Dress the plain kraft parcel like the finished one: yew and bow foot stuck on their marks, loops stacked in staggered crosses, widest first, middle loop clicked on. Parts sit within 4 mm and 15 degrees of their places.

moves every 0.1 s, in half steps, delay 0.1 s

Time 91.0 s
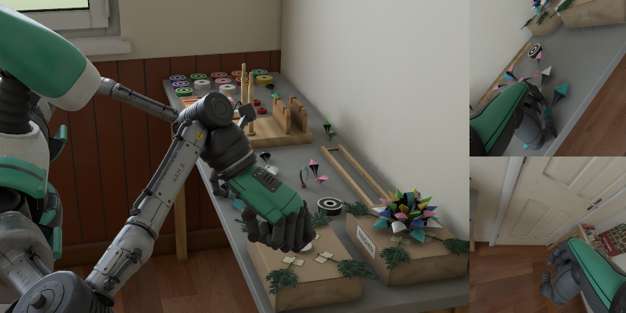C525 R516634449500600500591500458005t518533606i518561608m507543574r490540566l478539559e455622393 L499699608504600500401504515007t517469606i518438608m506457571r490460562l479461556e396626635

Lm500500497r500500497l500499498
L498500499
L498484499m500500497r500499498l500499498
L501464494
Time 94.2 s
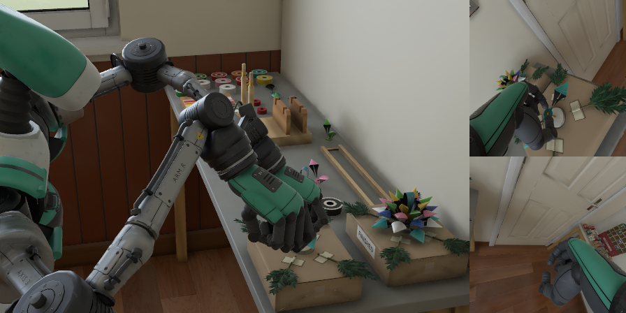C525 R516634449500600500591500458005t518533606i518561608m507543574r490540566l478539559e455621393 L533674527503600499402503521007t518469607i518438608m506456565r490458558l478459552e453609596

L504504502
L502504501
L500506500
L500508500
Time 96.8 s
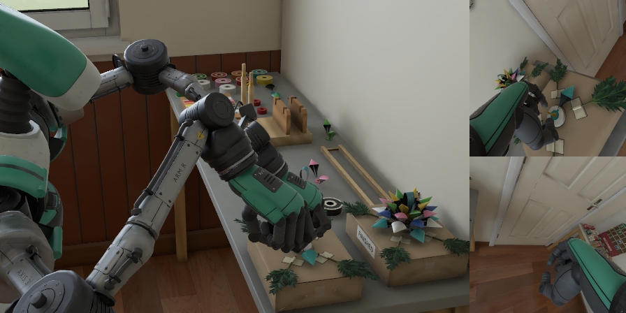C525 R517634449500600500591500458005t518533606i518561608m507543574r490540566l478539559e455621392 L534672529504600503402503521013t517473606i518434608m506457568r490459560l478459554e453608596

L488440590497510501500m500500506
L489448608495512502500l501501504
L490456606495510502500r500500502e443500568
L490464586497508501500m500500501r500500502
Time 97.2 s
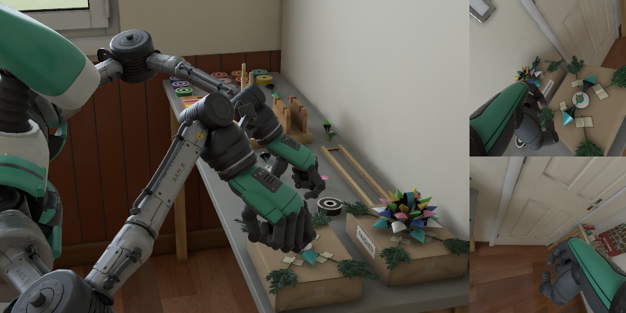C525 R516634450500600500591500458005t518533606i518561608m507543574r490540566l478539559e455621392 L532662549503600500404503528016t517475606i517432608m506457573r490460564l479461559e442607610

L492474563497506501500l500500501
L494486535
L498496514500502500500
hold
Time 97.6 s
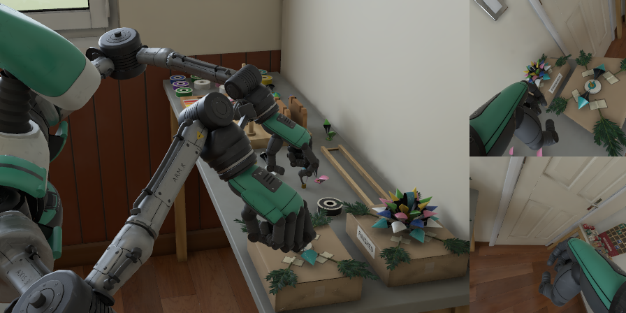C525 R516634449500600500591500458005t518533606i518561608m507543574r490540566l478539559e455621392 L530658558503600499405504531016t517475606i517432608m506457574r490460566l479461560e437608615

hold
hold
B501503500
B503510500
B506517500
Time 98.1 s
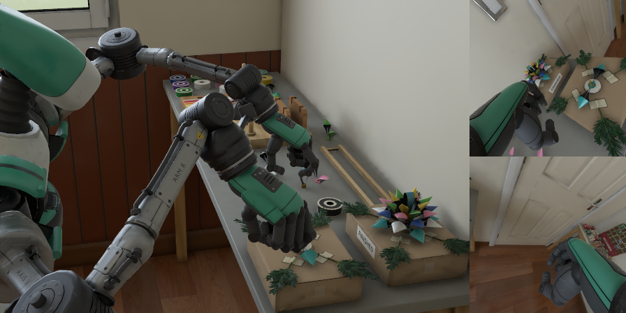C525 R516634450500600500591500458005t518533606i518561608m507543574r490540566l478539559e455621394 L530658558503600499405503531016t517475606i517432608m506457574r490460566l479461560e437608617

B509524500
B511531501
L501500503 B513538501
B515543500
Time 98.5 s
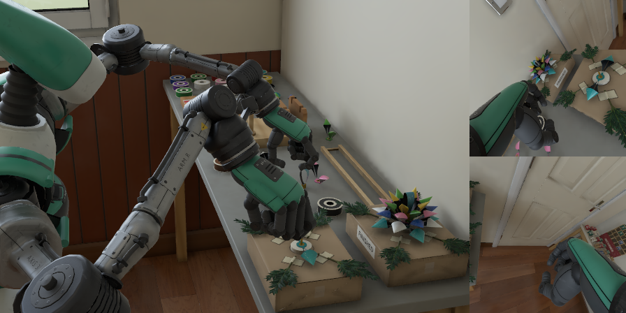C525 R518634461500600500591500459005t518533606i518561608m507543574r490540566l478539559e457621407 L532658570503600499405503531016t517475606i517432608m506457574r490460566l479461560e438608630

B517548500
B519553501
B520558501
B522562501
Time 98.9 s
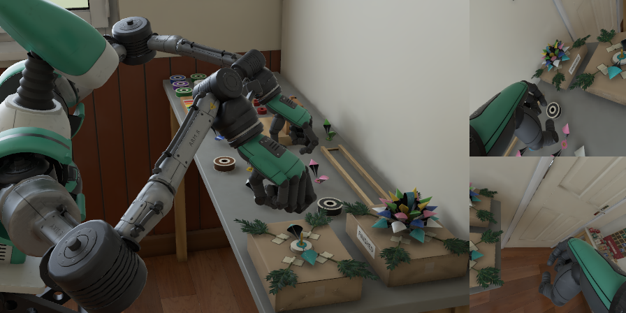C525 R521634484500600500591500459005t518533606i518561608m507543574r490540566l478539559e460621430 L534658592503600499405504530016t517475606i517432608m506457574r490460566l479461560e441608653

B523565501
B524568501
B524570500
B525571500
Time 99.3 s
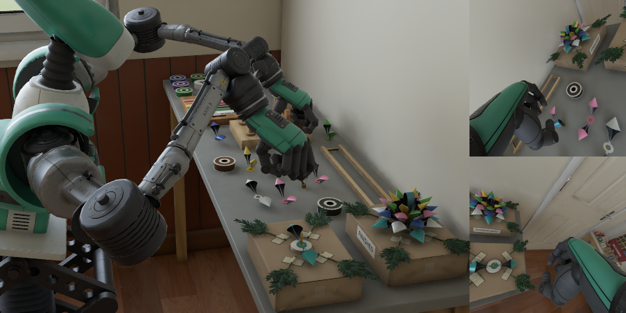C525 R524634513500600500591500459005t518533606i518561608m507543574r490540566l478539559e463621460 L537658621503600499405503530016t517475606i517432608m506457574r490460566l479461560e444608683

B525571501
B524570501
B524569501
B524567501
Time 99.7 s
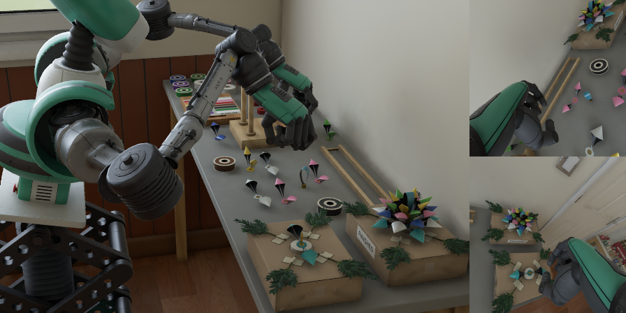C525 R528634545500600500591500459005t518533606i518561608m507543574r490540566l478539559e467621491 L541658653503600499405504530016t517475606i517432608m506457574r490460566l479461560e447608714

B523565501
B521561501
B520558501
B519553501
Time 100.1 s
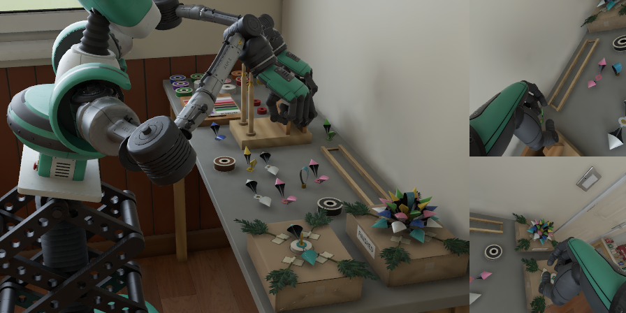C525 R531634574500600500591500459005t518533606i518561608m507543574r490540566l478539559e470621519 L544658682503600499405504530016t517475606i517432608m506457574r490460566l479461560e450608742

B517548500
B515542500
B512537501
B510530501
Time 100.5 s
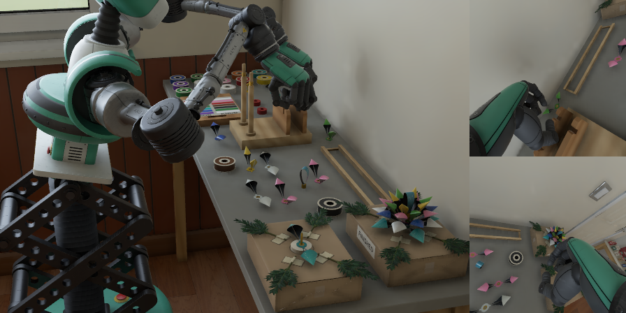C525 R533634594500600500591500459005t518533606i518561608m507543574r490540566l478539559e472621538 L546658703503600499405504530016t517475606i517432608m506457574r490460566l479461560e452608761

B508523500
B506516500
B503509500
hold
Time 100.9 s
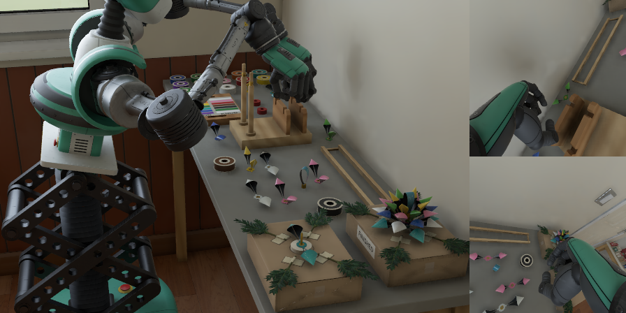C525 R534634604500600500591500460005t518533606i518561608m507543574r490540566l478539559e473621546 L547658712503600499405504530016t517475606i517432608m506457574r490460566l479461560e452608769

hold
hold
hold
hold
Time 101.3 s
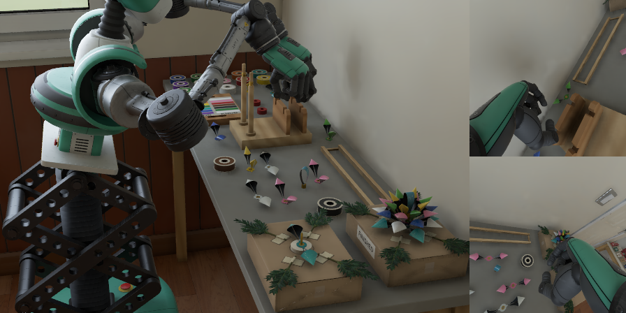C525 R534634603500600500591500460005t518533606i518561608m507543574r490540566l478539559e473621546 L547658712503600499405504530016t517475606i517432608m506457574r490460566l479461560e452608769

hold
hold
hold
L497506525
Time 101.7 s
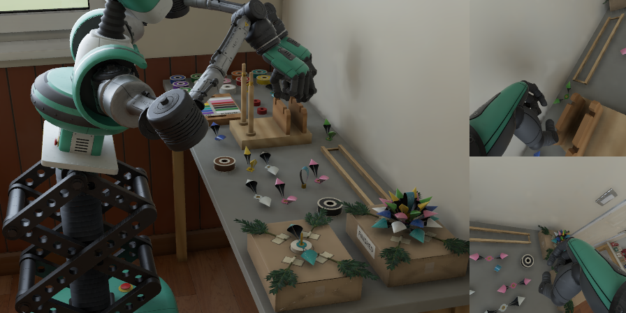C525 R534634604500600500591500460005t518533606i518561608m507543574r490540566l478539559e473621546 L547658712503600499405504530016t517475606i517432608m506457574r490460566l479461560e452608769

L492514554
L488522581
L488524596
L488526605e455522534
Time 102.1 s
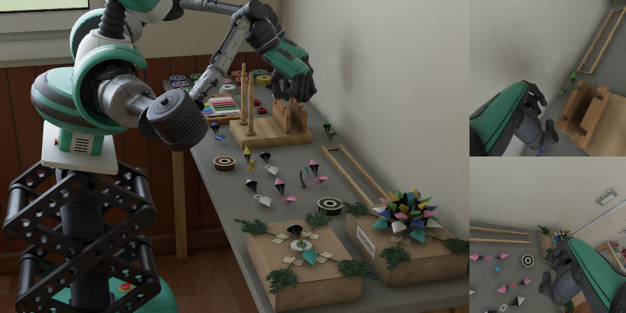C525 R534634604500600500591500460005t518533606i518561608m507543574r490540566l478539559e473621546 L545662727504600499405504530016t517475606i517432608m506457574r490460566l479461560e445612775

L486528609e454522531
L484528612e456522528
L484532612e460522523
L486530613
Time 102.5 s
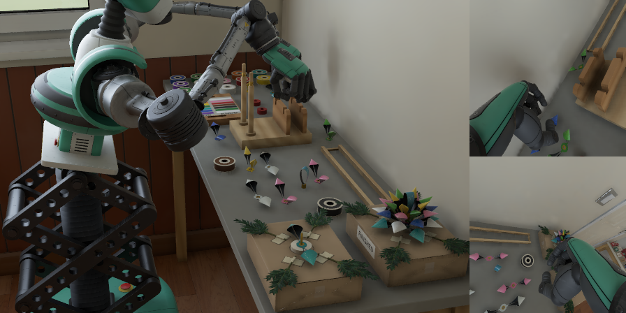C525 R534634604500600500591500460005t518533606i518561608m507543574r490540566l478539559e473621546 L542668750504600499405504529016t517475606i517432608m506457574r490460566l479461560e436617781

L486530613
L484530612
L485528610
L487528611
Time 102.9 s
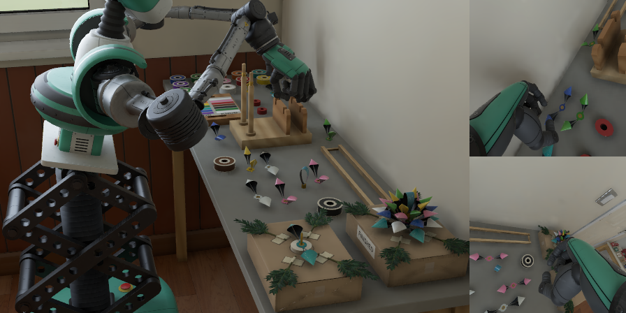C525 R534634604500600500591500460005t518533606i518561608m507543574r490540566l478539559e473621546 L539674773504600499404504529016t517475606i517432608m506457574r490460566l479461560e431622784

L487530611e499516502
L487532607500502500500e508512497
L487530602
L488530585
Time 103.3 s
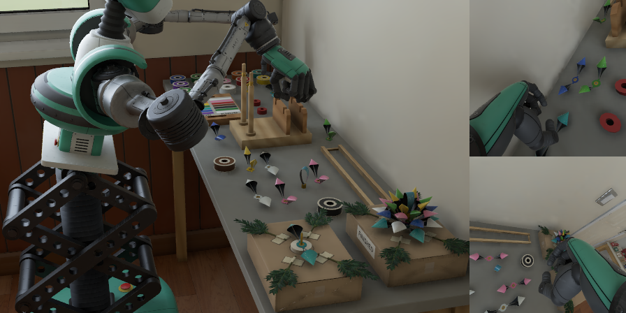C525 R534634604500600500591500460005t518533606i518561608m507543574r490540566l478539559e473621546 L536681796504600498405504530016t517475606i517432608m506457574r490460566l479461560e432626783

L491536566
L495534538
L498530514
L500518500
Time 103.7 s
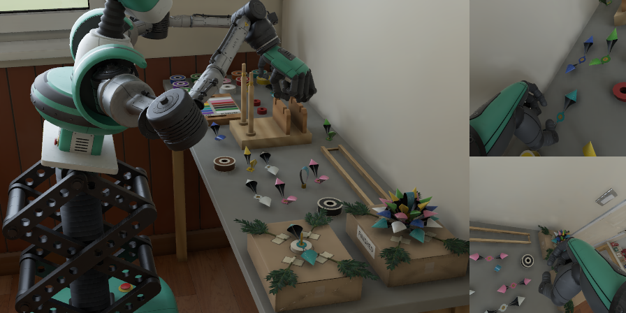C525 R534634604500600500591500460005t518533606i518561608m507543574r490540566l478539559e473621546 L534688806504600499405504530016t517475606i517432608m506457574r490460566l479461560e435630782

L501504498
hold
hold
L502516496500496500500
L503532495500492500500
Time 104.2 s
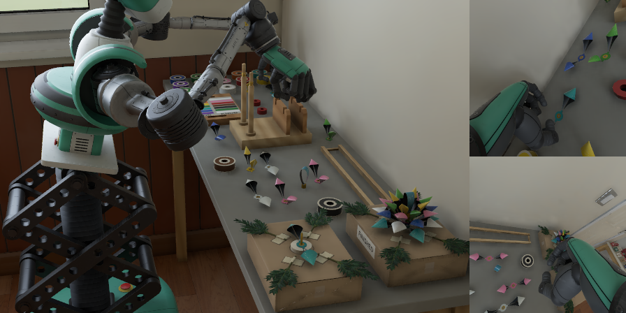C525 R534634604500600500591500460005t518533606i518561608m507543574r490540566l478539559e473621546 L535689805504600499405504530016t517475606i517432608m506457574r490460566l479461560e435630782

L501538494
L501530498
L501526498
L500520500
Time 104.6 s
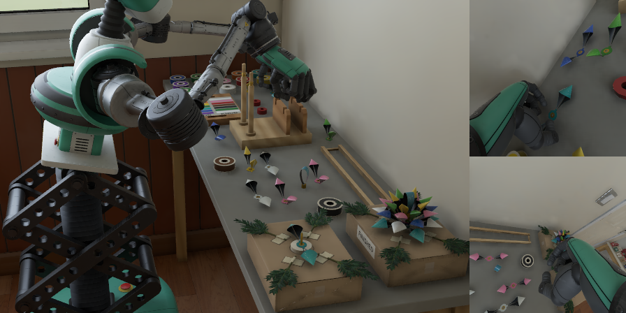C525 R534634604500600500591500460005t518533606i518561608m507543574r490540566l478539559e473621546 L535696805504600499404504527016t517475606i517432608m506457574r490460566l479461560e436633782

L498516499
L500510500
hold
hold
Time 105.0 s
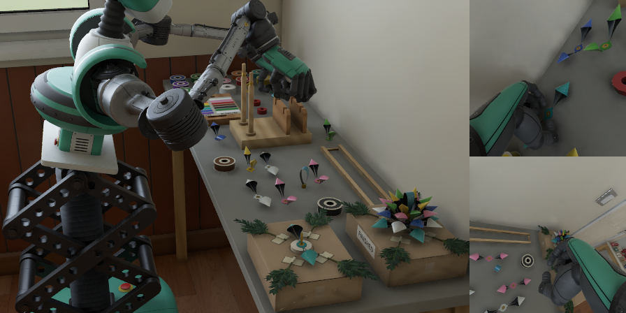C525 R534634604500600500591500460005t518533606i518561608m507543574r490540566l478539559e473621546 L535698805504600499404504526016t517475606i517432608m506457574r490460566l479461560e436634781

Lt501500501
hold
Lt501498501i500503500
Lt501495500i501505500
hold
Li500505500
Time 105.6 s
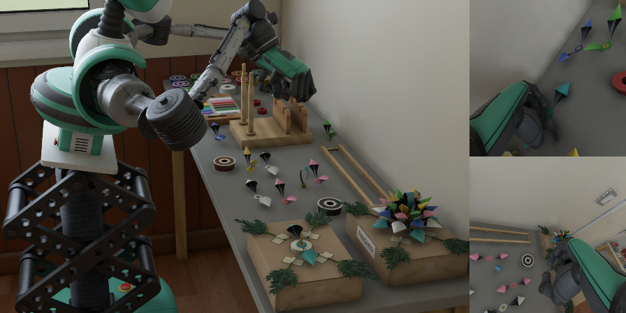C525 R534634604500600500591500460005t518533606i518561608m507543574r490540566l478539559e473621546 L535698805504600499404504526010t517471606i518436608m506457574r490460566l479461560e436634781

Li500505500
L498504499t500498501i500505500
Lt500502501i500501500
L497506501499500502500t500499499i500502498m500500499r500500499l500500499
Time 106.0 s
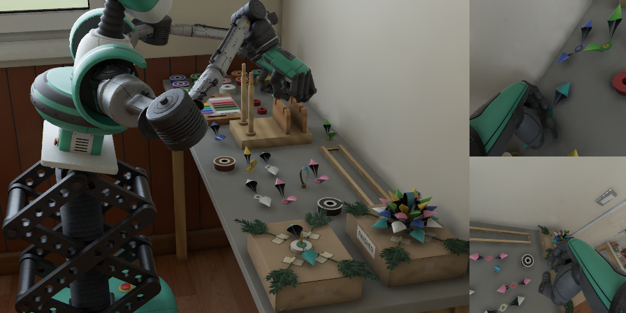C525 R534634604500600500591500460005t518533606i518561608m507543574r490540566l478539559e473621546 L535698804504600499404504526007t517470606i518439608m506457574r490460566l479461560e436634781

Lt501498499i501503498m500500497r500500497l501500497
hold
Lt501497500i501505499m500500497r500500497l501500497
Lt500498499m500500497r500500497
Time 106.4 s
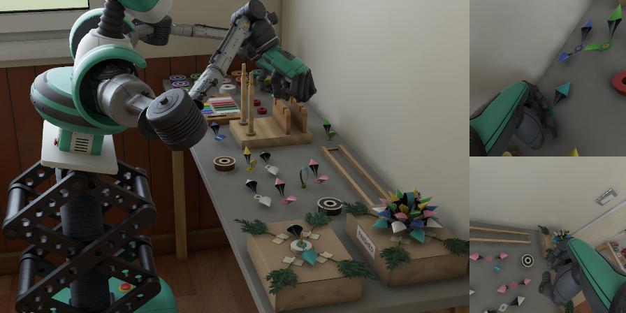C525 R534634604500600500591500460005t518533606i518561608m507543574r490540566l478539559e473621546 L535698805504600499404504526007t518469606i518438608m506457571r490460563l479461556e436634781

Lm500500497r500500497l500500498
R499502502500494500500t500497500i500503500 L498502499
R495512502500470500500t499493500i499507499 L498484499m500500497r500499498l500499498
R490522502500442500500 L495460496500502500500e488476507
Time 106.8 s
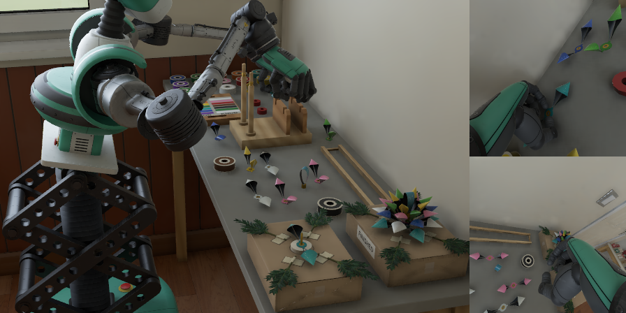C525 R534635604500600500595500467009t518530606i518565608m507543574r490540566l478539559e471622545 L535698804503600499404503526007t518469606i518438608m507456567r491460560l479461554e436633782

R488526501501426498500 L483432481501514498500
R487526500501422498500i500501500 L465418461500528500500m500499498r499499498l500499499
R486526502501422498500t500499500 L451418444500538500500
R488528503501422498500 L444422431500542500500
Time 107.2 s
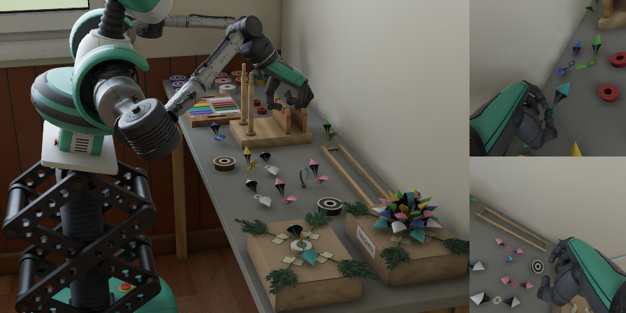C525 R531641604500600499598500521015t517526606i517568607m507543574r490540566l478539559e457624538 L529683797504600499409504542007t518469606i518438609m507456564r490459558l479459553e428627785

R489528504503422499500 L437428423500550500500
R488528501503422499500 L434430420499558502500
R488528501503424499500 L432432419499560502500
R490528502503424499500 L431432416499558502500
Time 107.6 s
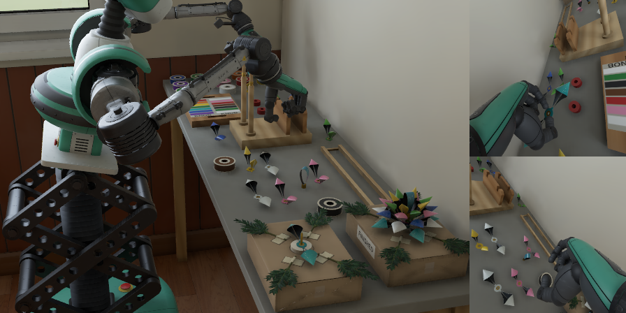C525 R529647605500600500572499569015t517525606i517568607m507543574r490540566l478539559e451624536 L516668781503600498432504573007t518469606i518438609m507455564r490459558l478459552e419625787

R489530504500424500500 L431430416499556502500e479484503
R488528503500422500500 L431432416499556502500e484482501
R488528503501422498500 L429432415499554502500
R490528502503424499500 L430432414498556504500
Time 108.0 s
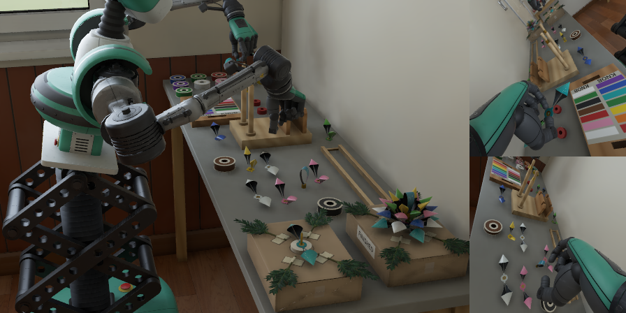C525 R526653606500600501525499597015t517525606i517568607m507543574r490540566l478539559e455625537 L502654763503600497465503594007t518469606i518438609m507455564r490459558l478459552e414622787

R490530502500424500500 L433434417498562504500
R490530502500422500500 L438436422499564502500
R489528504500422500500 L439440424499552502500
R488528503500424500500e553508528 L441440428499538502500
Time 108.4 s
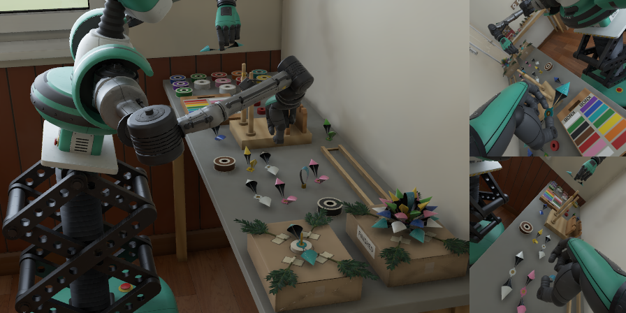C525 R524659606499600502470498595015t517525606i517568607m507543574r490540566l478539559e466627542 L488641746501600497505503600007t518469606i518438609m507455564r490459558l478459552e416619787

R488528503500424500500e551504529 L451448439499528502500
R488526503500424500500 L462460453499524502500e512484497
R489528504500424500500 L481480475499516502500e509490495
R489528504500424500500 L493492492e504494497
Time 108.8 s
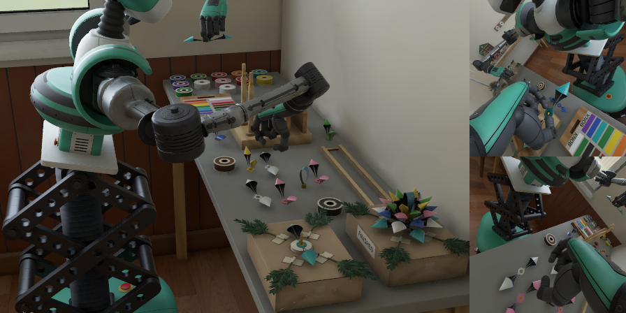C525 R521665607499600502424498565015t517525606i517568607m507543574r490540566l478539559e476628548 L481633737500600497522503598007t518469606i518438609m507455564r490459558l478459552e418617786

R489530504499424502500
R489526504500424500500e536506531
R489524504500424500500e533476529
R490522502500422500500e530448530
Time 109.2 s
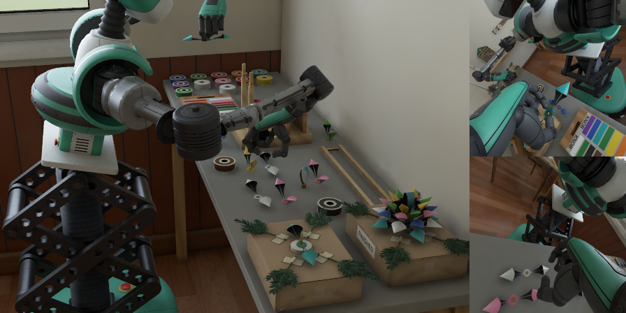C525 R519671607497600501401497516015t517525606i517568607m507543574r490540566l478539559e484628554 L480633737499600497522503597007t518469606i518438609m507455564r490459558l478459552e418617786

R493520501498424499500e526440530 L500498500
R490518502500424500500e518446526
R490520502499424502500e519458529
R493518501499424502500e515464525
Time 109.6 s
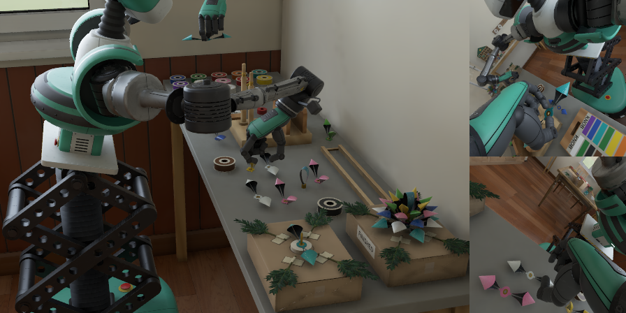C525 R517675608497600499408497461015t517525606i517568607m507543574r490540566l478539559e488617560 L480633737499600497522503597007t518469606i518438609m507455564r490459558l478459552e418617786

R493518501500424500500e509474518
R492518503500428500500e506484512
R487534505500446500500
R485550504500470500500
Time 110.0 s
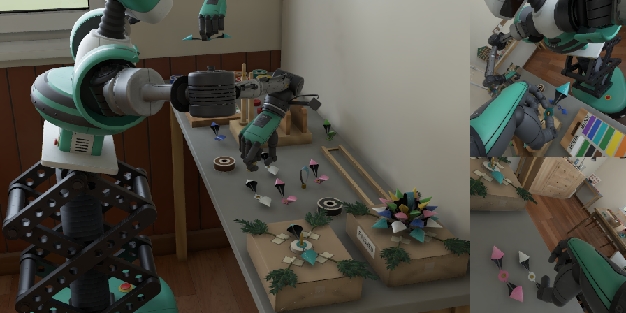C525 R516680608498600498437497422015t517525606i517568607m507543574r490540566l478539559e490614563 L480633737499600497522503597007t518469606i518438609m507455564r490459558l478459552e418617786

R488550501500488500500
R496538500
R497522501500500500500
hold
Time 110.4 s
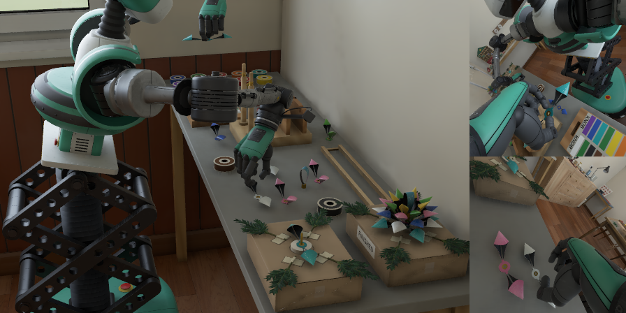C525 R514689608498600497442497419015t517525606i517568607m507543574r490540566l478539559e491617564 L481633737499600497522503597007t518469606i518438609m507455564r490459558l478459552e418617786

hold
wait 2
R505512498
R508526497500502500500
R505534498
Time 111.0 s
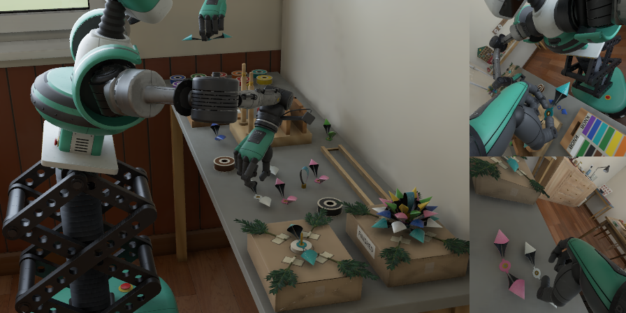C525 R515690608498600497442497419015t517525606i517568607m507543574r490540566l478539559e491618564 L480633737499600497522503597007t518469606i518438609m507455564r490459558l478459552e418617786

R503530499
R498526499e506502507
R498520499
R500514500
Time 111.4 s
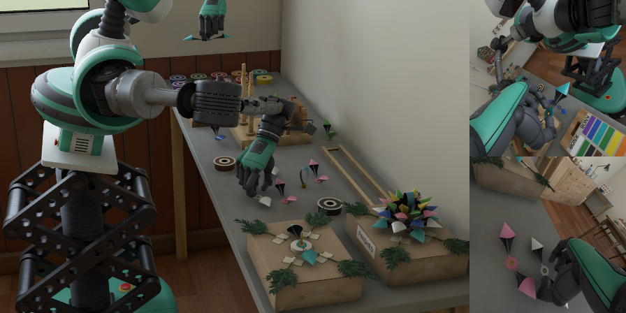C525 R515697608498600497441496419015t517525606i517568607m507543574r490540566l478539559e492619565 L481633737499600497522503597007t518469606i518438609m507455564r490459558l478459552e418617786

R500510500
R500506500
hold
hold
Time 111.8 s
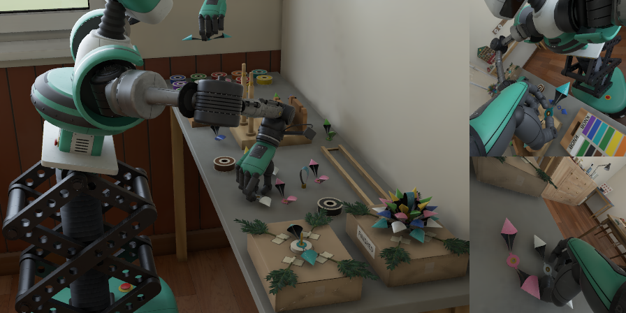C525 R515698608498600497441497419015t517525606i517568607m507543574r490540566l478539559e493620566 L480633737499600497522503597007t518469606i518438609m507455564r490459558l478459552e418617786

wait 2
R500502500t500500501
hold
Rt501504501i501495501
hold
Rt500504500i500495500
Rt500503500i500495500
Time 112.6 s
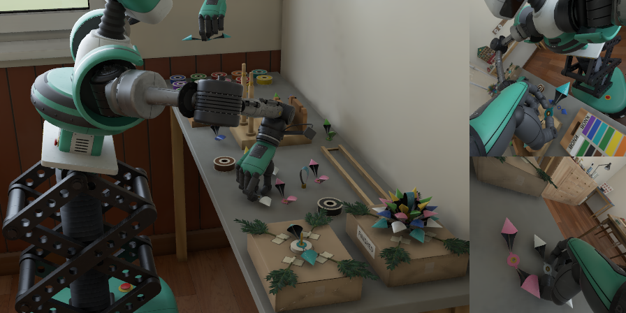C525 R515698608498600497441497419009t517529606i518563608m507543574r490540566l478539559e493620566 L480633737499600497522503597007t518469606i518438609m507455564r490459558l478459552e418617786

Ri500495500
Ri500495500
Rt500500499i500498499
Rt501502498i501497498m500500497r500500497l501501498
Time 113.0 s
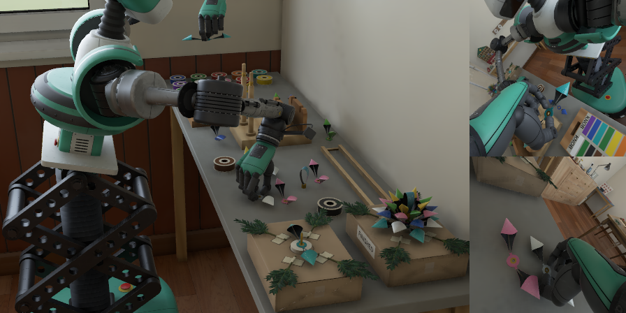C525 R515698608498600497441497419007t517530606i518561608m507543573r490540565l479539559e493620566 L480633737499600497522503597007t518469606i518438609m507455564r490459558l478459552e418617786

hold
Rt501504499i501495498m500500497r500500497l501500497
Rm500500497r500500497l500500498
hold
Rt500503499m500500497r500500497l500500498
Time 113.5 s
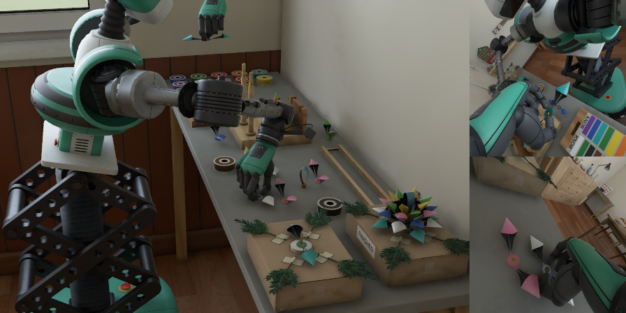C525 R515698608498600497441497419007t518530606i518562608m507543569r490540561l479540556e493620566 L480633737499600497522503597007t518469606i518438609m507455564r490459558l478459552e418617786

R498492499 L508498488
R498472499m500500497r500501497l501501498 L522496468
R501448503500506500500 L539494446e547482485
R501432507500514500500m500501498l500501498 L550492427e565476480
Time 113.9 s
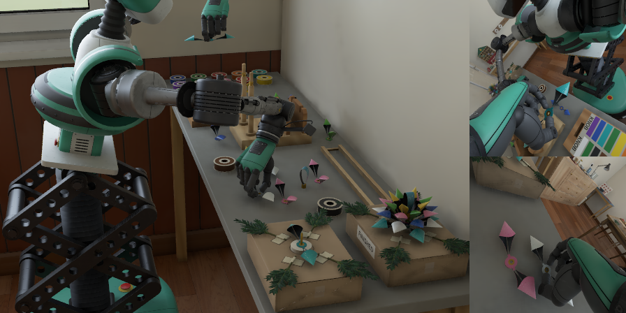C525 R515693608498600497440497420007t518530607i518561608m507543566r490541558l479541553e492618565 L485632731499600497522503597007t518469606i518438609m507455564r490459558l478459552e424615785

R501434512500530500500t500501498i500496499m500501500r500501500l500500499 L558492415e575472472
R502450510499552502500m500500501r500501501l500500501 L563494410e581476465
R505458509500570500500m500500502 L566496407498500499500e582478457
R503458508500574500500t500502499i501496498r500500501 L567498406e580478452
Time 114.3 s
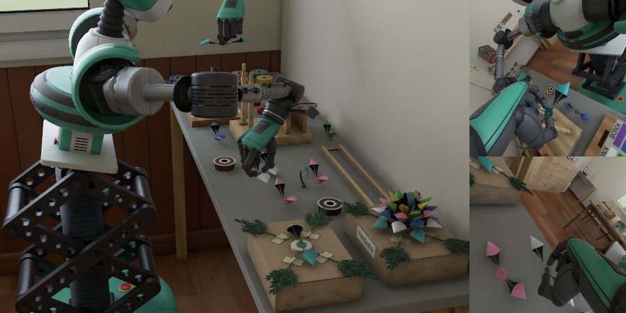C525 R516681611497600498417497445007t518530606i518561609m507544566r490542559l478541554e490615564 L498631713499600497522503597007t518469606i518438609m507455564r490459558l478459552e440610777

R501450512500574500500 L568502404e580480443
R500444513500574500500t500503498i501495497m500500499 L565506405e577484437
R500440513502574501500r500500499l500500499 L564518407e571492434
R502438514502574501500m500500498 L563530410e565500433
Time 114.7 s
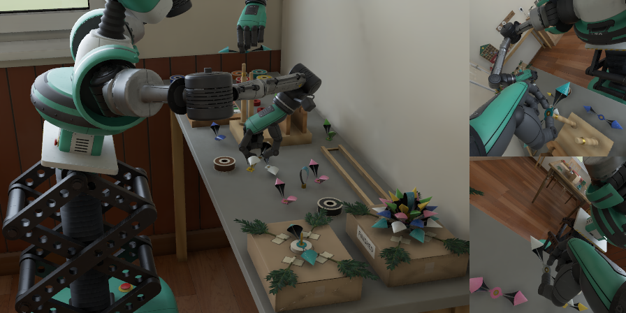C525 R516670613497600500400497495007t518531607i518562609m507544566r490542559l478541554e487614560 L512632693499600497522503597007t518469606i518438609m507455564r490459558l478459552e457606764

R502440514500574500500r500501498 L557542417498500499500e557508436
R500440513500574500500 L553544426
R500440513500574500500 L544544439
R500440513500574500500 L535536450
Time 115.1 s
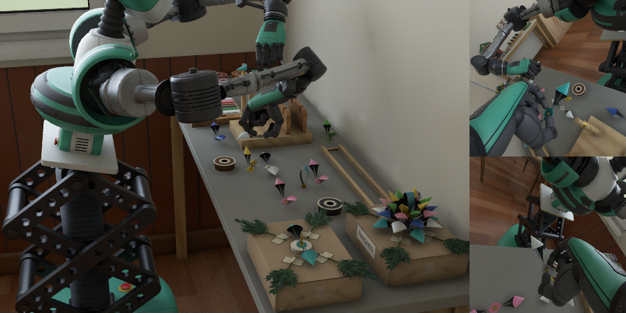C525 R516657616497600501412497547007t518531607i518562609m507544565r490543558l478541553e480612553 L523641678498600497523504597007t518469606i518438609m507455564r490459558l478459552e468609751

R500440513500574500500 L522524468
R499438515502574501500e456500468 L509510486
R499438515502576501500t500501499i501496498r500500501e456500470
R499440515500576500500m500500502r500499501l501500501 L499498502
